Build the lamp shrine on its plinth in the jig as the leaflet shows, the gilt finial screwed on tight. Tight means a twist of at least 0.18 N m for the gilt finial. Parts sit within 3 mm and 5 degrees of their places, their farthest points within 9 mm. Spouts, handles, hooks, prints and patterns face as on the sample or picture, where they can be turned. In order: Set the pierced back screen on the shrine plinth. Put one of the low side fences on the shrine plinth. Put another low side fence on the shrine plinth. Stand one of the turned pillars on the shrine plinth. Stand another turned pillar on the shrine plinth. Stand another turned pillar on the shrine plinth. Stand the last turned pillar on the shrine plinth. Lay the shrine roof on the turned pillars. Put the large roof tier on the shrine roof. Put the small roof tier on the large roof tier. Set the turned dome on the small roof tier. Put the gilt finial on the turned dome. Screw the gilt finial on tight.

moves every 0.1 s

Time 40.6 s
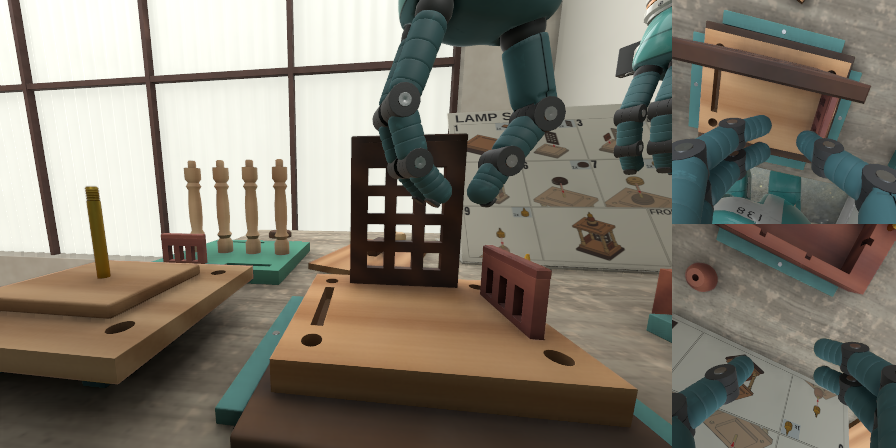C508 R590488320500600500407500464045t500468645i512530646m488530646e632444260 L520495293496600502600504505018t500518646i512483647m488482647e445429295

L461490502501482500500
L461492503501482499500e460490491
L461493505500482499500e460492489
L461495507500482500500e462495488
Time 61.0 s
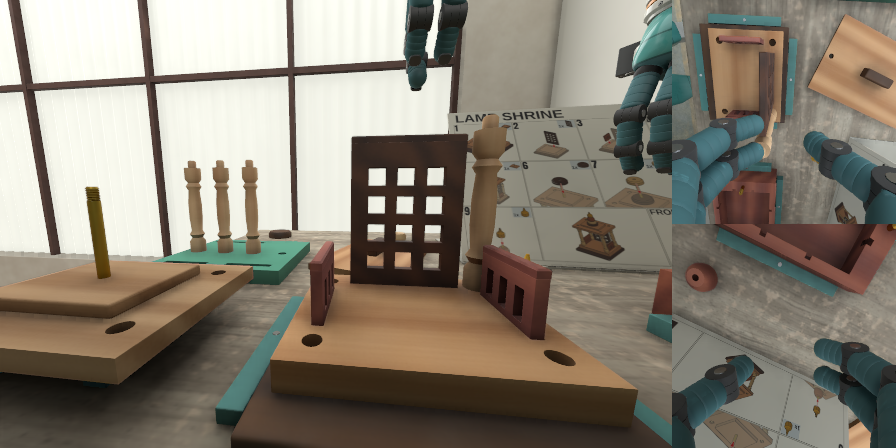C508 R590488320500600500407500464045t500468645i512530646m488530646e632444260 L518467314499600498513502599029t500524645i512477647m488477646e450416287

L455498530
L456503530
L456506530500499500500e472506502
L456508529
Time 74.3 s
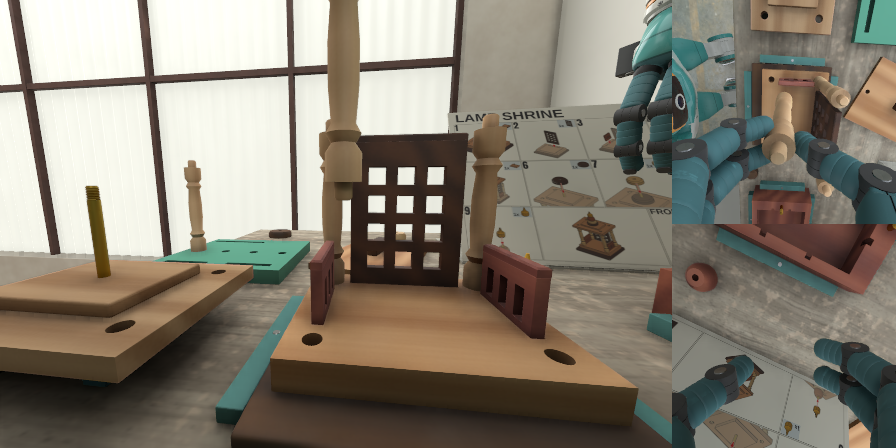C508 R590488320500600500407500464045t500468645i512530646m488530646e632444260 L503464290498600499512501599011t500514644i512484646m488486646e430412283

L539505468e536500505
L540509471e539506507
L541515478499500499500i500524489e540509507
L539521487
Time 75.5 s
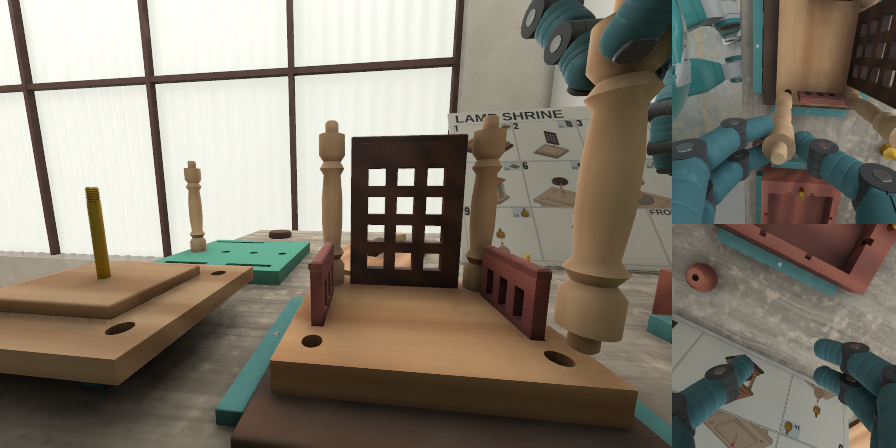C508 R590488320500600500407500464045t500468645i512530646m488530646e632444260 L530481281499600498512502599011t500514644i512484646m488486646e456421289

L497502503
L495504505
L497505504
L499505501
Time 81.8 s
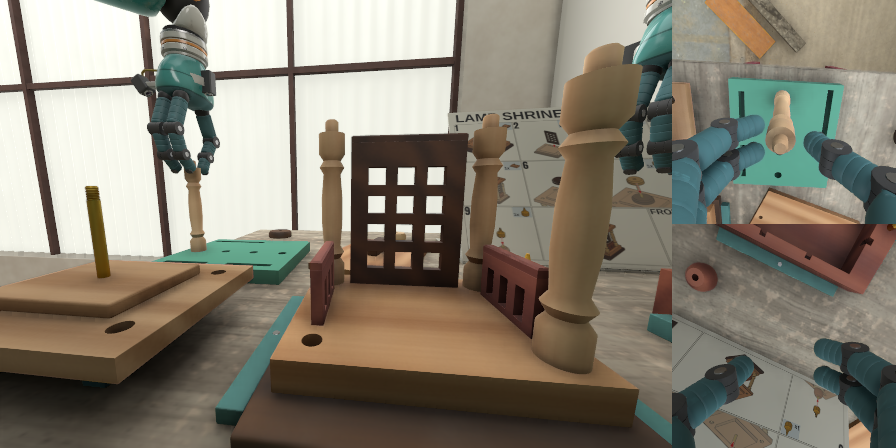C508 R590488320500600500407500464045t500468645i512530646m488530646e632444260 L444487351499600500512501599029t500524645i512478647m488478647e404441290

L500511500
hold
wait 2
Lt500492500i500508500m500509500
Lt500489500i500512500m500512500
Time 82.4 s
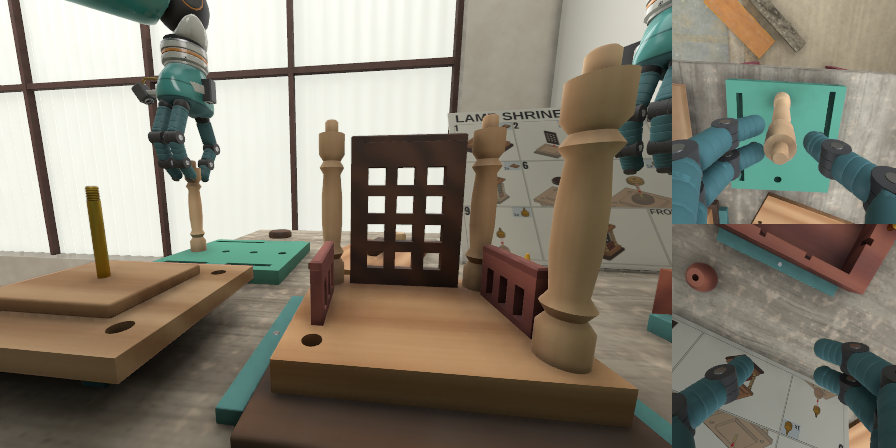C508 R590488320500600500407500464045t500468645i512530646m488530646e632444260 L444489351499600500512501599025t500522645i512479647m488479647e403443290

Lt500494500i500505500m500505500
Lt500493497i500506497m500506497
Lt500482491i500514493m500514493
Lt500473485i500522490m500522490
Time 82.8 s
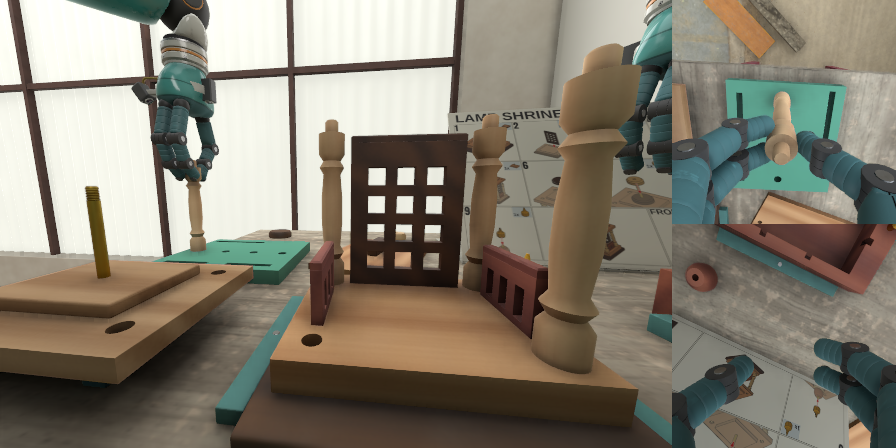C508 R590488320500600500407500464045t500468645i512530646m488530646e632444260 L444489351499600500512501599013t500516645i512485646m488485646e403442290

L500499500t500472485i500522490m500522490
L500496500t500473485i500522490m500523490
L501488500t500473485e503491498
L501478499
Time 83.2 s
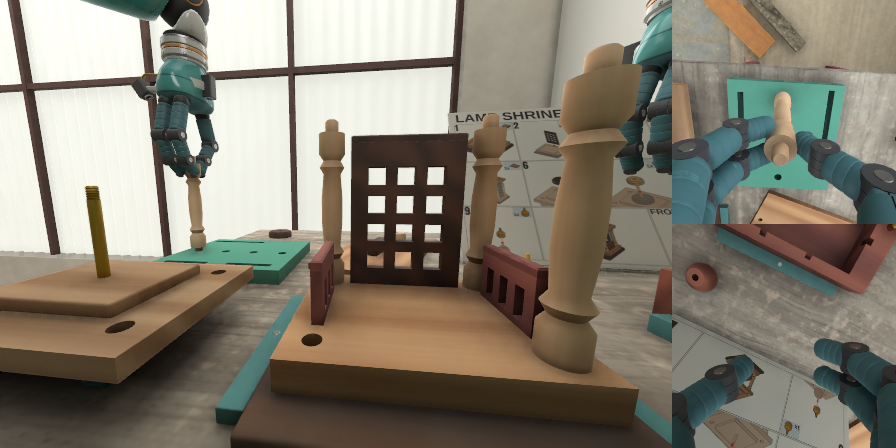C508 R590488320500600500407500464045t500468645i512530646m488530646e632444260 L444487351499600499512501599012t500515644i512486646m488486646e404441290

L503468495
L509461487
L516463477
L523472467
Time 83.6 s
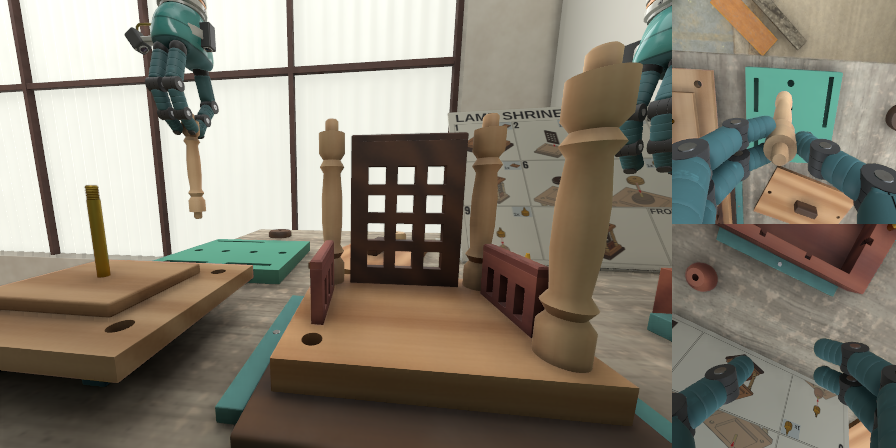C508 R590488320500600500407500464045t500468645i512530646m488530646e632444260 L448472345499600500512500599011t500515644i512486646m488486646e405433287

L527484461
L528493458499500500500
L529500458
L530505458e498493495
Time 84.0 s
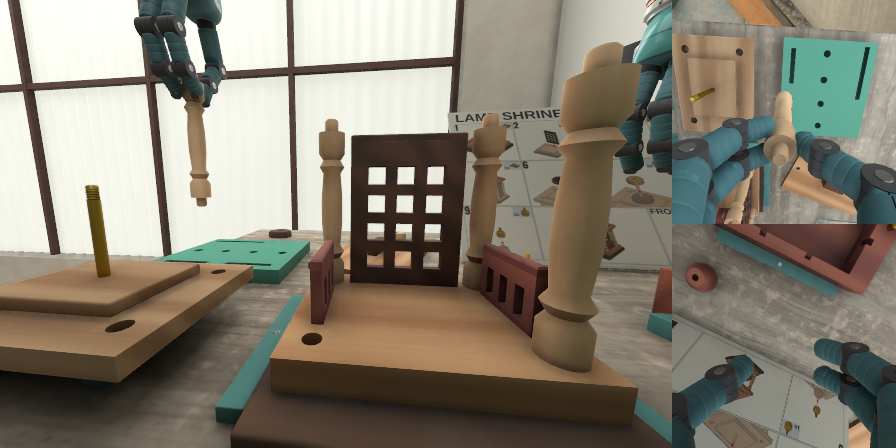C508 R590488320500600500407500464045t500468645i512530646m488530646e632444260 L458467329498600500512500599011t500515644i512486646m488486646e403429284

L529508458e501492496
L529509458
L529510458498500499500
L530510459
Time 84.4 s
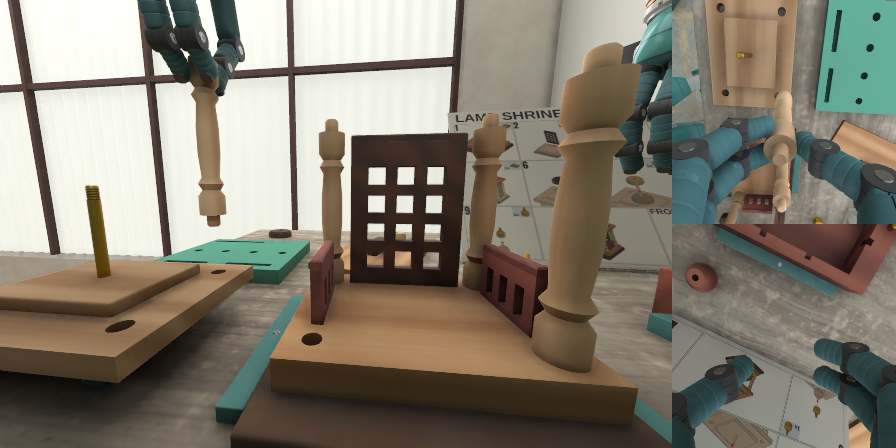C508 R590488320500600500407500464045t500468645i512530646m488530646e632444260 L473471308499600499512501599011t500515644i512486646m488486646e405427283

L530511460
L531511460499500500500
L531512463
L530513468e525491506
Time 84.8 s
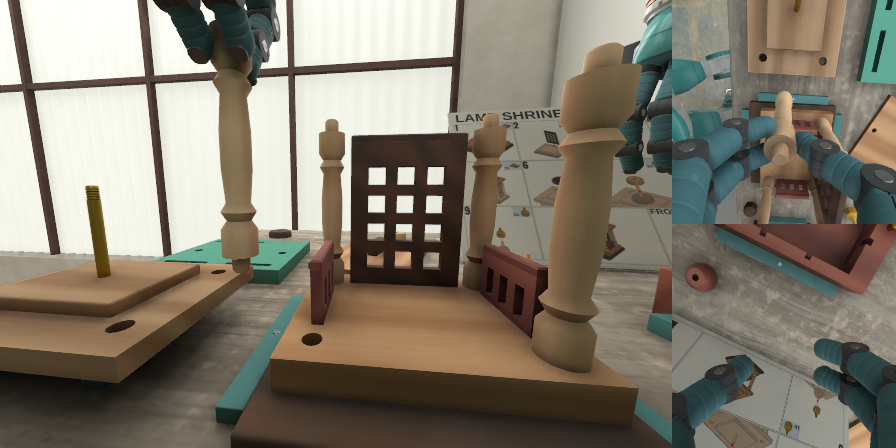C508 R590488320500600500407500464045t500468645i512530646m488530646e632444260 L486476291499600498512502599011t500515644i512486646m488486646e413424286

L526512477
L519510490
L511507499
L504503502
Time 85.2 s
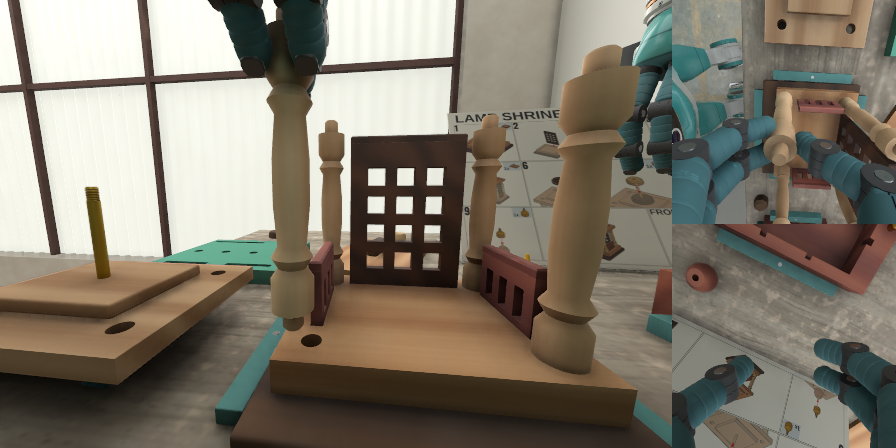C508 R590488320500600500407500464045t500468645i512530646m488530646e632444260 L495481285499600498512502599011t500515644i512486646m488486646e421422288

hold
L500500500
hold
L502501501
L505504502
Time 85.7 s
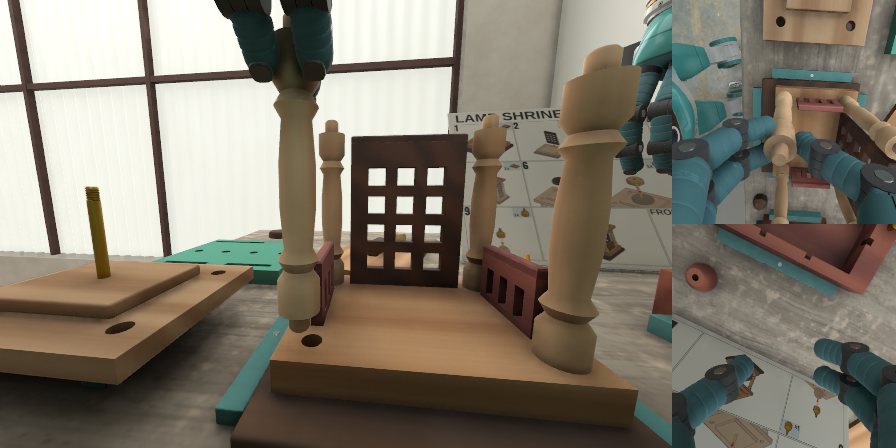C508 R590488320500600500407500464045t500468645i512530646m488530646e632444260 L496481285499600498512502599011t500515644i512486646m488486646e422423289

L506505502
L503504502
L500504501
L500506500
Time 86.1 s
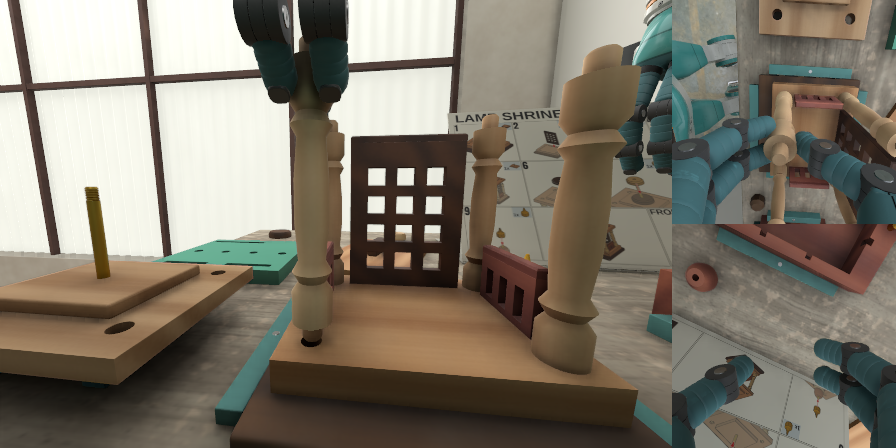C508 R590488320500600500407500464045t500468645i512530646m488530646e632444260 L497483286499600498512502599011t500515644i512486646m488486646e423424290

L500505500
hold
hold
hold
L499504500
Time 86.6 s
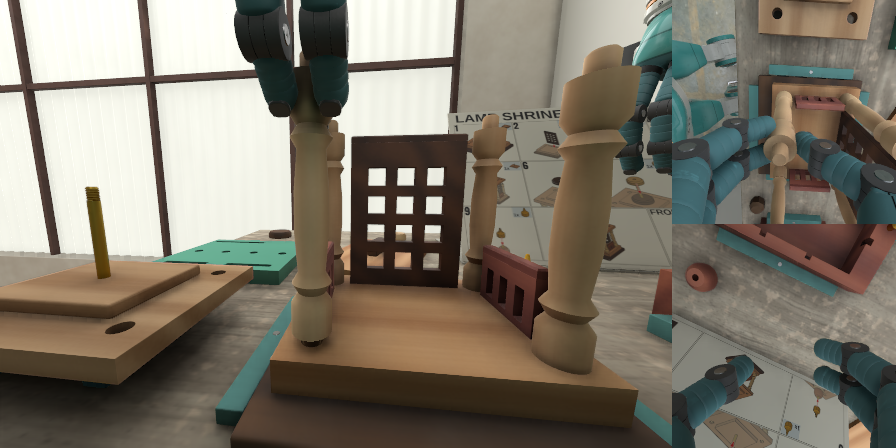C508 R590488320500600500407500464045t500468645i512530646m488530646e632444260 L497485286499600498512502599011t500515644i512486646m488486646e423424290

L499507500
L499508500
L499508500
L499509500
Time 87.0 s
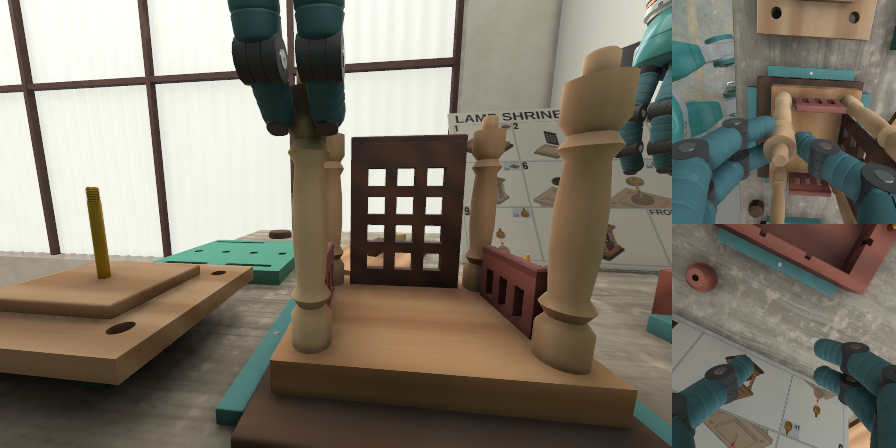C508 R590488320500600500407500464045t500468645i512530646m488530646e632444260 L497487286499600498512502599011t500514644i512486646m488486646e423425290

L499511500
L499511500
hold
L499506500
L499501500
L500501500
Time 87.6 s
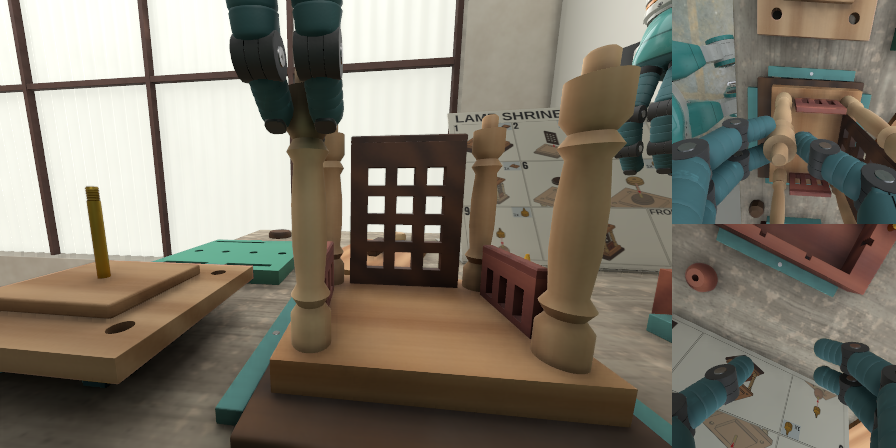C508 R590488320500600500407500464045t500468645i512530646m488530646e632444260 L497486286499600498512502599011t500514644i512486646m488486646e423425290

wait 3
L500501500t500486494i500512496m500512496
Lt500501500i500501500m500501500
Lt500501500i500499500m500499500
L500500500t500502500i500497500m500497500
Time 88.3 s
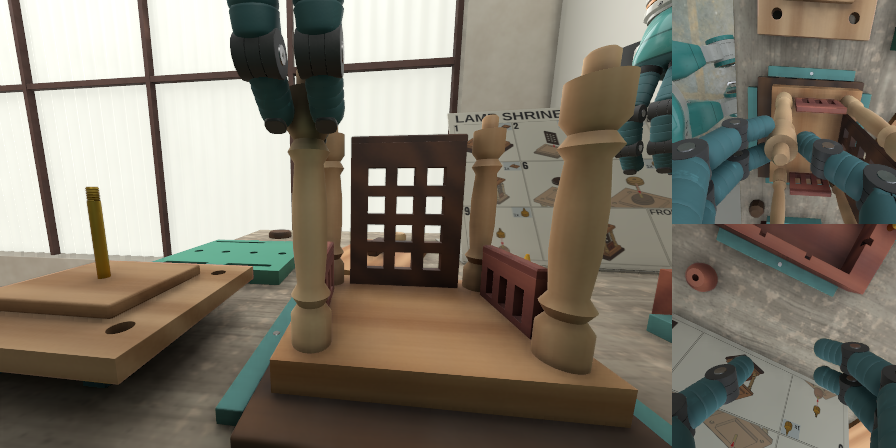C508 R590488320500600500407500464045t500468645i512530646m488530646e632444260 L497486286499600498512502599015t500517644i512485646m488485646e423425290

Lt500502500i500496500m500496500
L500498500500501500500t500508500i500491500m500490500
L498489500t500518501i500483500m500482500
L494480502t500519501i500482500m500481500
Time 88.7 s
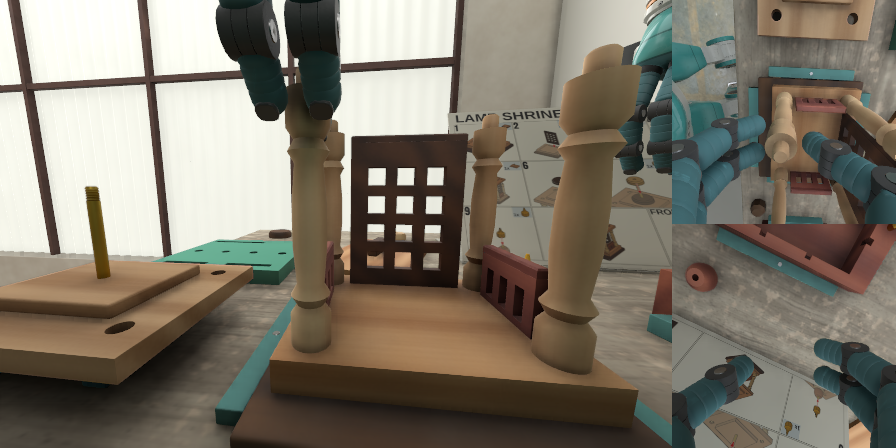C508 R590488320500600500407500464045t500468645i512530646m488530646e632444260 L496484286499600498513502599033t500526645i512475646m488475647e422424290

L479483506m500487500
L464493510
L457506513e459509486
L456515513501500500500
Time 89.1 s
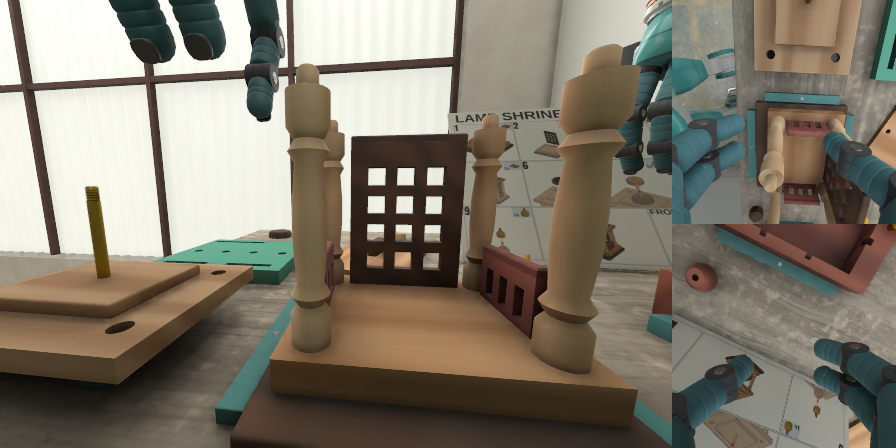C508 R590488320500600500407500464045t500468645i512530646m488530646e632444260 L483481290499600498513502599059t500538645i512463646m488462647e409425285

L458519512
L460521512
L461525511
L464529510501499500500
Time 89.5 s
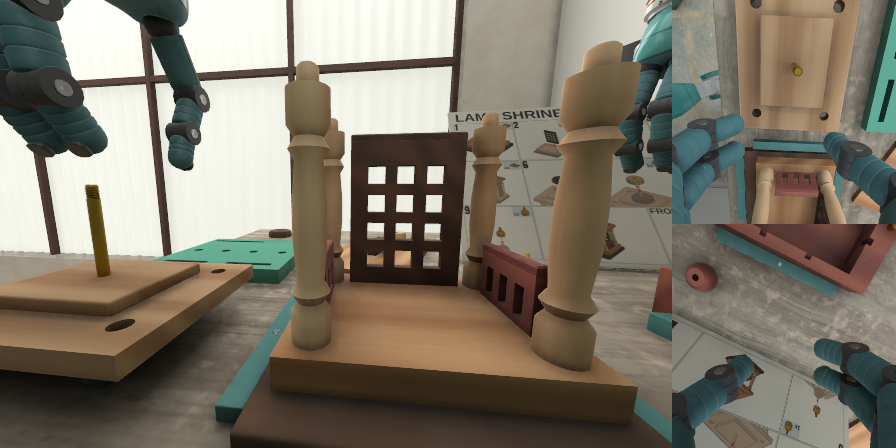C508 R590488320500600500407500464045t500468645i512530646m488530646e632444260 L465490295499600499513501599059t500539645i512463646m488462647e393434278

L471530508
L480529506
L489525504
L496518502e498505500
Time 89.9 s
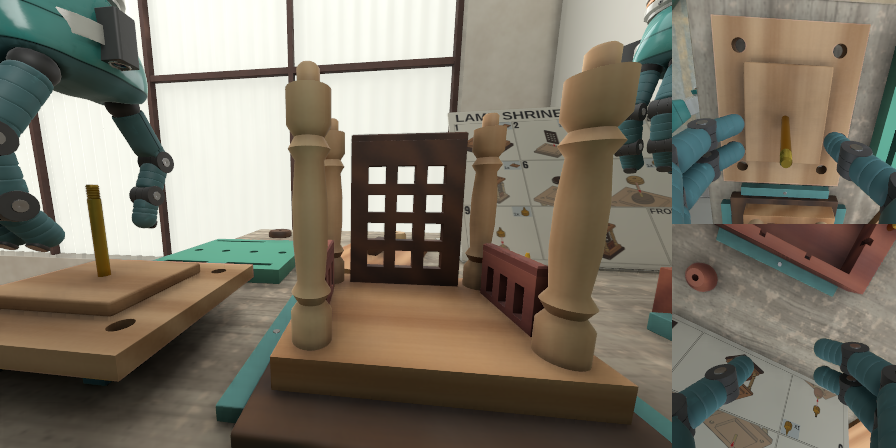C508 R590488320500600500407500464045t500468645i512530646m488530646e632444260 L455503298500600499512501599059t500539645i512463646m488462647e385441275

L499509500
hold
hold
hold
Lt500504501i500496501m500496501
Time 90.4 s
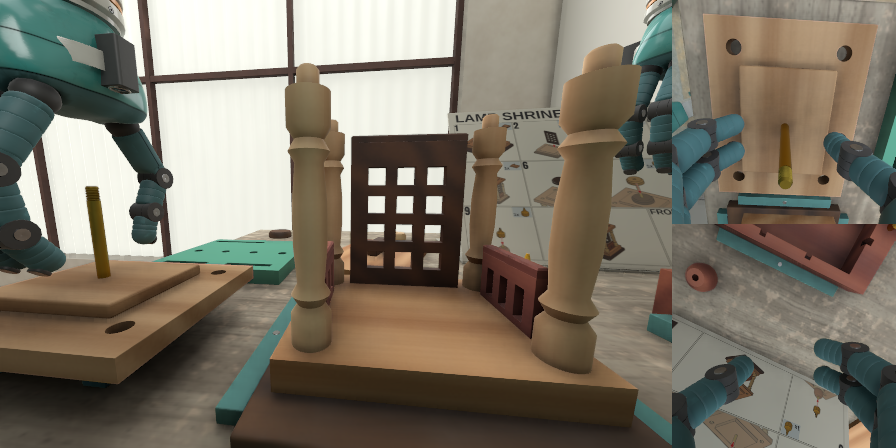C508 R590488320500600500407500464045t500468645i512530646m488530646e632444260 L455505298500600500512500599059t500539645i512463646m488462647e385442274

Lt500520501i500479501m500480501
Lt500542494i500457495m500460495
Lt500552483i500446484m500446484
Lt500542479i500459483m500459483
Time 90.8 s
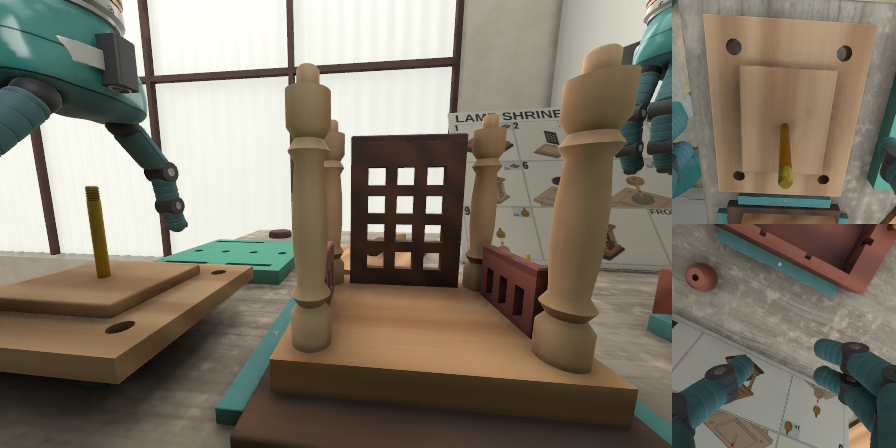C508 R590488320500600500407500464045t500468645i512530646m488530646e632444260 L455505298500600500512500599126t500586637i512414639m488415640e385442275

Lt500524485i500475486m500474485
Lt500511492i500489492
Lt500509493
hold
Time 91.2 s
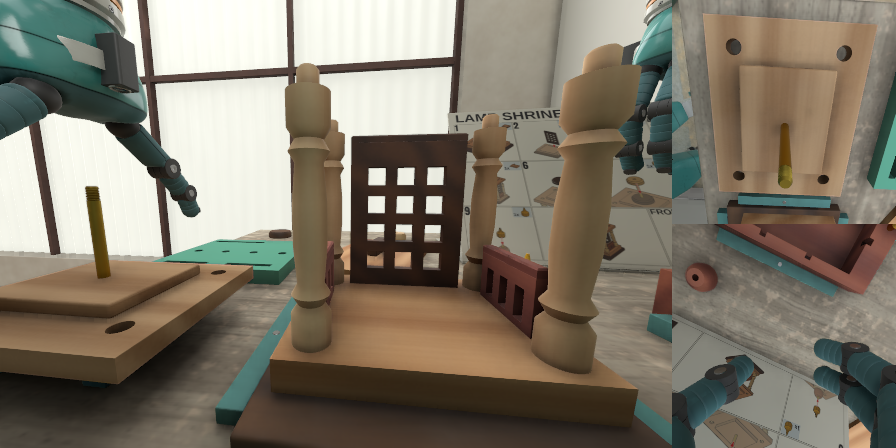C508 R590488320500600500407500464045t500468645i512530646m488530646e632444260 L455505298500600500512500599126t500601627i512399629m488399629e385442274

Lt500500499i500502501m500502501
L501509501t500491508i500511507m500512507
L501521501t500488510i500513509m500513509
L500524501500501500500t500488510i500513508m500513508
